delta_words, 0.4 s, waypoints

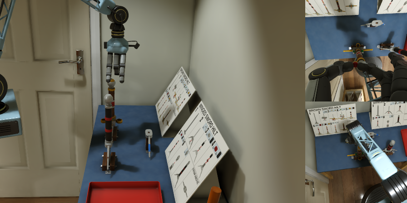R -147 463 1488, 1 100 -4, -3 -4 -100, 9, tips 0 -19 158, 30 99 174, 0 13 160, -30 106 171. Camera 791, 2 37 93, 100 -4 0

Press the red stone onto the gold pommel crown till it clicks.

R left 29 up 2 near 26 tipnear 1 tipleft 1 close 9t500502498i500500500m500496498r500505496
